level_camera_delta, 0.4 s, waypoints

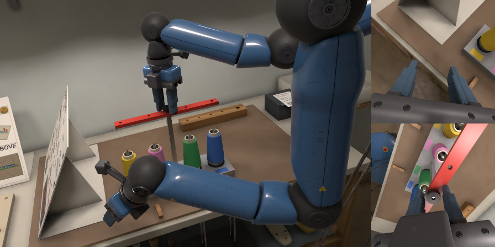R -96 422 820, 0 100 0, -83 0 55, 34. L -223 576 583, -48 79 38, 62 0 78, 54. Base. Camera 694, -5 51 86, 99 10 0

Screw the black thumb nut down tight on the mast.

R499500501500500500486 L500500500 B500500500
